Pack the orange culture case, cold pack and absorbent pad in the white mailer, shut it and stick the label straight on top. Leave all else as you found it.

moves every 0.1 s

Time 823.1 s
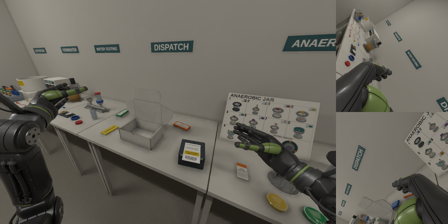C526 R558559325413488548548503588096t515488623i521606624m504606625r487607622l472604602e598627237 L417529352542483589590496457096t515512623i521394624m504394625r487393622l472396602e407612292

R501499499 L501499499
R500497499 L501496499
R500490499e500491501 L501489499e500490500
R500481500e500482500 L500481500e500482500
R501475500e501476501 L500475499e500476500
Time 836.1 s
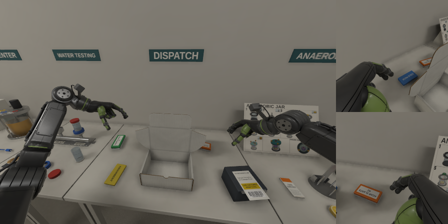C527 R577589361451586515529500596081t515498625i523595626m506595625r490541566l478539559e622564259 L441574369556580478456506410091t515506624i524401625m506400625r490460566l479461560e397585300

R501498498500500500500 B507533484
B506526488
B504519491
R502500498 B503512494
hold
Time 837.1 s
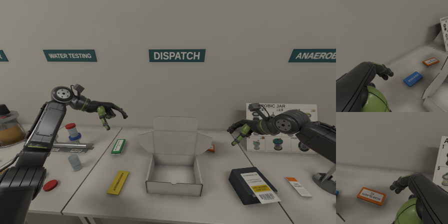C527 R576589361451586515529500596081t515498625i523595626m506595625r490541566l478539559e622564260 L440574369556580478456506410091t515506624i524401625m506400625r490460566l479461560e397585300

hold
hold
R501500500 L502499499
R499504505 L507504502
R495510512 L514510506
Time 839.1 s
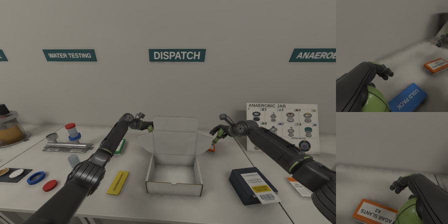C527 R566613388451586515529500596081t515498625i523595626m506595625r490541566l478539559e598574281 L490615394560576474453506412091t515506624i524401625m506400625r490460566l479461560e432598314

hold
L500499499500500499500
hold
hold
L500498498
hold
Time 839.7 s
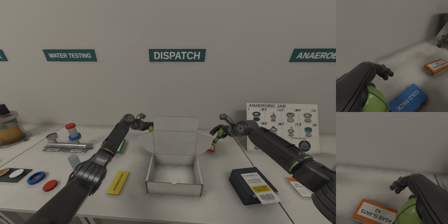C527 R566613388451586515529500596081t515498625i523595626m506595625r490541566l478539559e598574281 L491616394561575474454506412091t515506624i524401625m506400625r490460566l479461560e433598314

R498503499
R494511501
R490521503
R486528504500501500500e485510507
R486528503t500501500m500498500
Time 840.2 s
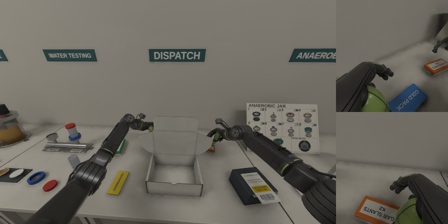C527 R561621390450586515529500596081t515498625i523595626m506595625r490541566l478539559e594578283 L491616394561575474454506412091t515506624i524401625m506400625r490460566l479461560e433598314

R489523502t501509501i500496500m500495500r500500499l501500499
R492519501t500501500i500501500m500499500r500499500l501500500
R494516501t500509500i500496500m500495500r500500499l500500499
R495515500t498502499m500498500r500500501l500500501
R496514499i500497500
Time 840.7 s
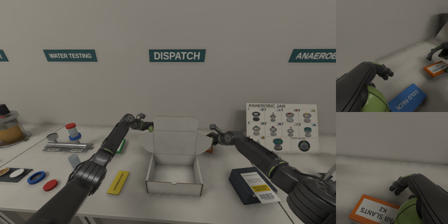C526 R557629392450585515530500595073t520502624i523591626m506590625r490540565l478539559e589581286 L491615395561575474454507412091t515506624i524401625m506400625r490460566l479461560e433598315

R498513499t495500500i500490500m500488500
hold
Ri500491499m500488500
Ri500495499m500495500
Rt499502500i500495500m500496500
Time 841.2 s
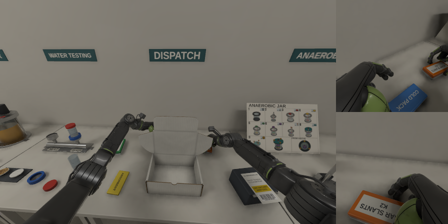C527 R557632392451586515530500595063t516500624i523579625m506576625r490540566l479539560e588583286 L491616394561575474454506412091t515506624i524401625m506400625r490460566l479461560e433598314

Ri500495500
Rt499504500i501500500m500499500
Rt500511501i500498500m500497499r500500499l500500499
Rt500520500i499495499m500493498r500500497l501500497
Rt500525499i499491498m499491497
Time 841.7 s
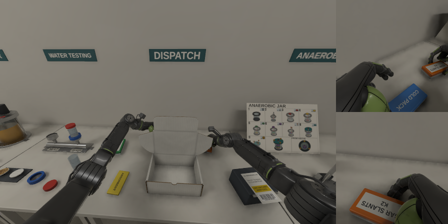C527 R557632392451586516530500595052t517506625i523574625m507572624r490541565l479539558e588583286 L491616394561575474454506412091t515506624i524401625m506400625r490460566l479461560e433598314

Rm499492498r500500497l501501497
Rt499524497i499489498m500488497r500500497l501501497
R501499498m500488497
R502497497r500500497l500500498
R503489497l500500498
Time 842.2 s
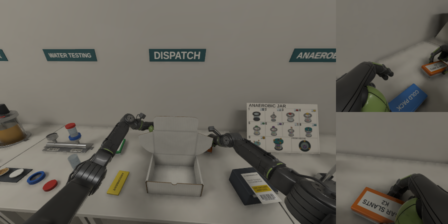C527 R557632391451586515530500595049t516507624i523572625m506571625r490541560l479540554e588582285 L491616394561575474454506412091t515506624i524401625m506400625r490460566l479461560e433598314

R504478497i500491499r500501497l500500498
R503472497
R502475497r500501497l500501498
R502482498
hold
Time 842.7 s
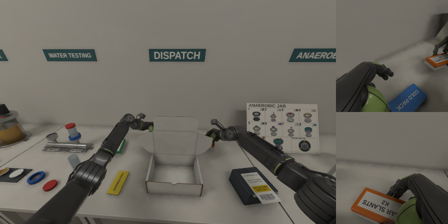C527 R558621391451586515530500595049t515507624i524572625m506572625r490542557l478541551e592578285 L491616394561575474454506412091t515506624i524401625m506400625r490460566l479461560e433598314

Rt501524498i499490498m500487496r500501499l500501499
hold
R500498498
R501492496
R503483494
R506476485
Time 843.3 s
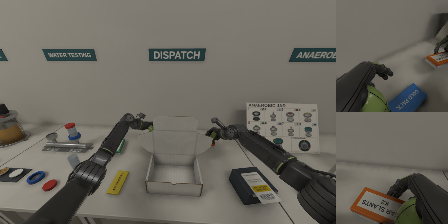C527 R559618390451586515530500595050t515507625i524572625m507572625r490543556l478542550e594576284 L491616394561575474454506412091t515506624i524401625m506400625r490460566l479461560e433598314

R511473470501499499500e535485480
R516476457t502524498
R518483450
R517491448500499499500
R514494446
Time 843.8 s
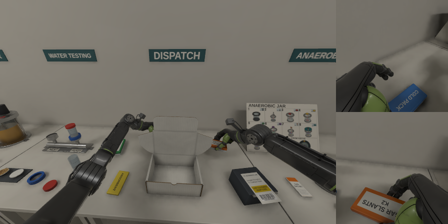C527 R566609369452586516529498596049t516507625i524572625m507572625r490543556l478542550e615571267 L491616394561575474454506412091t515506624i524401625m506400625r490460566l479461560e432598314

R506495446500498499500
R494496447500497499500e523497464
R479496453e513496478
R463496463499497500500
R452497475498497499500
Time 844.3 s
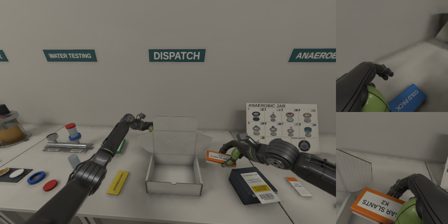C527 R560606344453587515526497597049t516507625i524572625m507572625r490543556l478542550e625570252 L491616394560575474454506412091t515506624i524401625m506400625r490460566l479461560e432598315

R447497483498497499500
R445496490498498499500
R445495494498499499500t502524498m499487496e474498537
R444495498499500498500e467496541
R445495502499500498500e463496540
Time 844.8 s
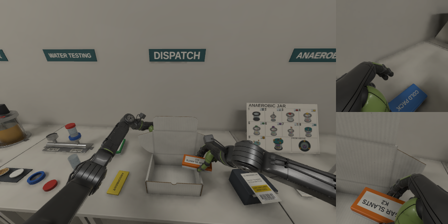C527 R531605338455589511523499597049t517507625i524572625m507571625r490543556l478542550e614570269 L491616394560575474454506412091t515506624i524401625m506400625r490460566l479461560e433598314

R447503505499501498500e459499538
R452514506499502498500
R461527505499501498500
R475537503
R487541500500501499500
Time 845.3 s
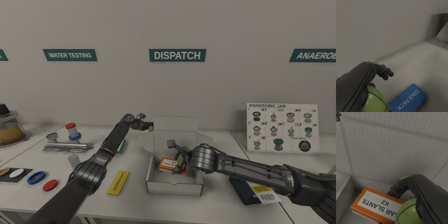C527 R509616341459590510525501597049t517507625i524572625m507571625r490543556l478542550e595575284 L491616394561575474454506412091t515506624i524401625m506400625r490460566l479461560e433598314

R496535499e492519500
R499525499e496512499
R500517499
R500513498
R501509499
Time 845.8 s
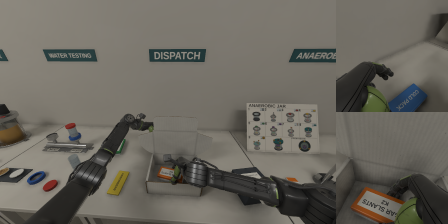C527 R507630341459591510526501597049t517507625i524572625m507571625r490543556l478542550e592583283 L491616394561575474454506412091t515506624i524401625m506400625r490460566l479461560e433598314

R501506499t500512499i499495499m500494498
R501502499t500501500i500500501m500499500
Rt500498500i500502500m500502500
Rt500498500i500503500m500503500
hold
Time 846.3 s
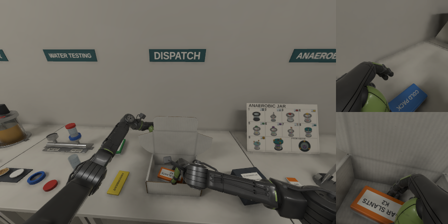C527 R507631341459591511526500597054t517504625i524574626m507574625r490543556l478542550e592584283 L491616394561575474454506412091t515506624i524401625m506400625r490460566l479461560e433598314

Rm500501500
Rt500497500i500503500m500503500
R501498499t499499500i500509500m500510500r500499502l500499502
Rt499503500r500499504l500499503
Rt499506500r500497505l501498506
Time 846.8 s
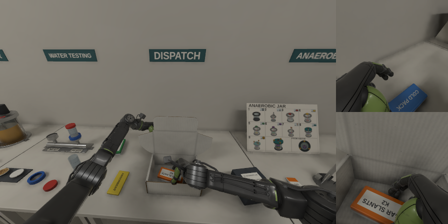C527 R507631341459591510526500597064t516505625i524584626m507584625r490541559l478541553e592584283 L491616394561575474454506412091t515506624i524401625m506400625r490460566l479461560e433598314

R501494499t499504500i500503500m500503500r500499506l501499503
R501485499
R502473499t499500500i500502500m500502500r500501503l500500502
R505463499r500500502e505477503
R507457498r500500502e507473502
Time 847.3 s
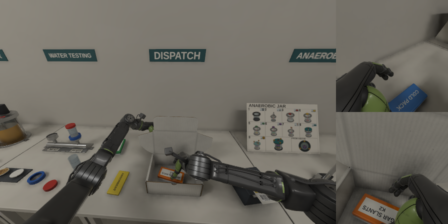C527 R508619341459591511526500597064t515507625i524586626m507586625r490540565l478540557e594578284 L491616394561575474454506412091t515506624i524401625m506400625r490460566l479461560e433598314

R507455498l500500502e506475501
R506461498e505480500
R505470499e504482500
R504482499e502489500
R502492499l501499501
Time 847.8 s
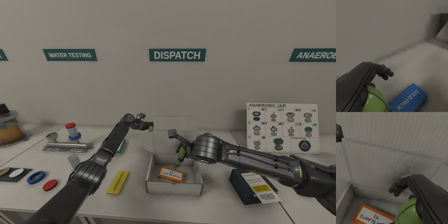C527 R511603341459591510526500597065t515507625i524586626m507586625r490541566l478540559e596567284 L491615394561575474454506412091t515506624i524401625m506400625r490460566l479461560e433598314

hold
R500499499
hold
R501495498i500501500m499501500 L504503498
R502489498 L509511496
R508482496501500501500m500501500 L514520494t500499500m500501500
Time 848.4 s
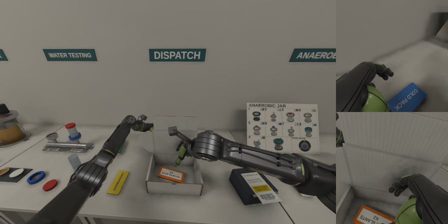C527 R511600341459591510525500597065t515507625i524587626m506587625r490540566l479539560e597566284 L493619394561575474453506412091t515506624i524401625m506400625r490460566l479461560e434599314

R517478493501500502500 L516525493
R526479489501500502500t500499500 L516525492t500495501i500503500m500502500
R534486485502500503500 L514521493t500498500i500502500
R539493483503499503500e537501468 L510516495t500496500
R540496482503499503500 L508513495t500492501i500503501m500504500r500499498l500499499
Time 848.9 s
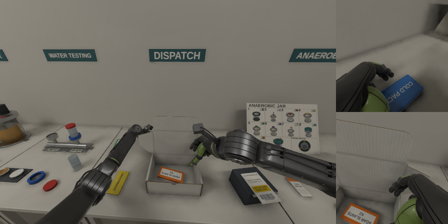C527 R527593335455588514525498597066t515506625i524587626m507587625r490540566l479539560e610565273 L500631391561575474453506412084t515501624i524403625m506402625r490460566l479461559e437606311

R540495482503500504500 L505508497t500497500i500502500m500502500r500499500l500499500
R540495482504500504500 Lt500492501i500506501m500505501r500500499l500500499
R539493482505499504500 L500499499t500499499i500503499m501505500r500500501l500500501
R539492482506500504500 Lt500501500i500499500m501500500
R538494483506500504500 Lt500496500i500501500m500502500r500500499l501500500
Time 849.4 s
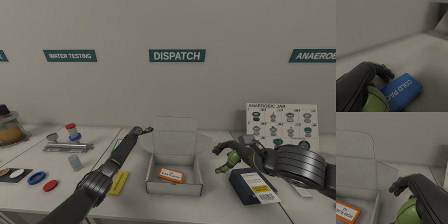C527 R548590326448583522526491596066t515506625i524587626m507587625r490540566l479539560e627568249 L501633391561575474454506412075t515497625i524406626m507407625r490460566l478461560e438606311

R534496484505500503500 Lt500487500i500507501m500506500r500500497l501500497
R526496488504501503500i500501500m500501500 Lt500497500i500504500m500505500r500500501l501500500
R518498491503501502500 Lt500501500i500502500m500505500r500500502
R510499495 Lt500499500i500499500m500501500r500500501
R503499497 Lt500489499i500503500m500504499r500500498l500500498
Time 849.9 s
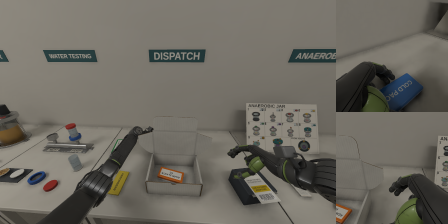C527 R559589322445579527527486595067t515506625i524588626m507588625r490540566l479539560e633568232 L501633391561575474454506412063t515490625i524411626m506413625r490460566l479461559e438606311

Lt501482498i499507500m500507499r500500497
Lt501484498i499508500m500507499r500500497l500500497
Lt501483498i499511500m500510499r500500497
Lt501483497i499512499r500500497l501499498
Lr500500497l501499498
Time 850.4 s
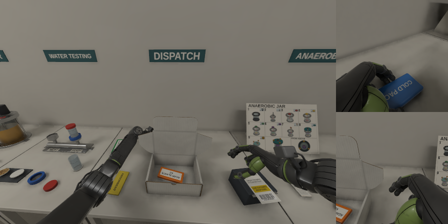C527 R559589322445579527527486595067t515506625i524588626m507588625r490540566l479539560e633568231 L501633391561575474454507412055t515485624i524415625m506416625r490460561l479460555e438606311

L499497499t501482497m500510498r500500497l500499498
L498491499i499506500m500511498l500500498
L496480500r500499497l500500498
L495473501
L496474501
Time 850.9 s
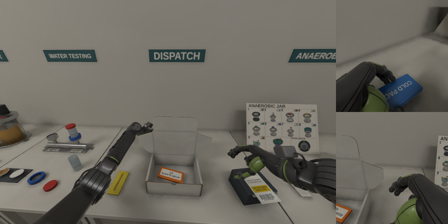C527 R559589321445579527527486595067t515506625i524588626m507588625r490540566l479539560e633568231 L499625391561575474454506412054t515484624i524416625m506415626r490459557l479459552e436604312

R500499499 L498482500r499499499l500499499
L499491500
hold
Lm500512498r500498499
hold
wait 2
